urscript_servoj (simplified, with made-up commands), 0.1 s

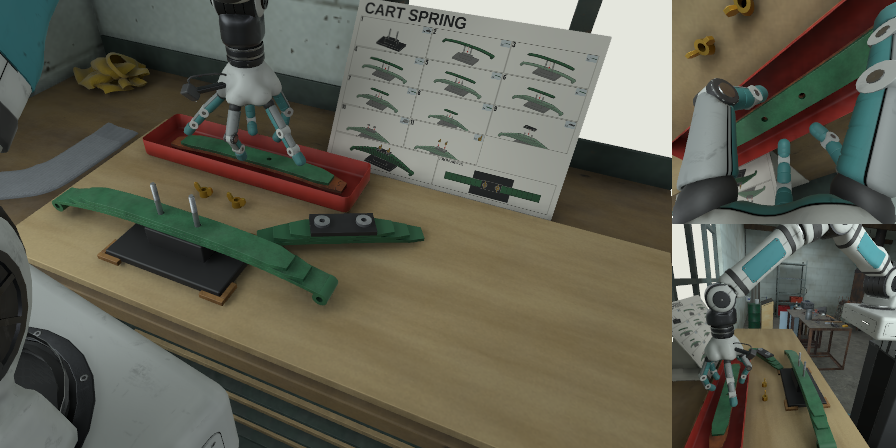R joints -26 55 75 0 49 18, 642 281 67, 0 0 -100, 99 14 0, 71, tips 0 -43 146, 112 -36 129, 26 35 146, -25 35 147, -109 -35 132. Torso joints 766. Base. Camera 62 -237 546, 65 38 -66, 52 -85 2
servoj([-0.4491, 0.9612, 1.3169, -0.0027, 0.8623, 0.3085])
rq_move(141)
set_thumb([0.000, -0.043, 0.146])
set_index([0.112, -0.036, 0.129])
set_middle([0.026, 0.035, 0.146])
set_ring([-0.025, 0.035, 0.147])
set_little([-0.109, -0.035, 0.132])
set_torso([0.766])
set_base([0.000, 0.000, 0.0000])

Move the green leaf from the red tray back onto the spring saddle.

servoj([-0.4503, 0.9740, 1.3135, -0.0030, 0.8515, 0.3101])
rq_move(153)
set_thumb([0.000, -0.038, 0.146])
set_index([0.112, -0.036, 0.130])
set_middle([0.023, 0.031, 0.146])
set_ring([-0.022, 0.031, 0.147])
set_little([-0.113, -0.036, 0.129])
set_base([0.000, 0.000, -0.0002])
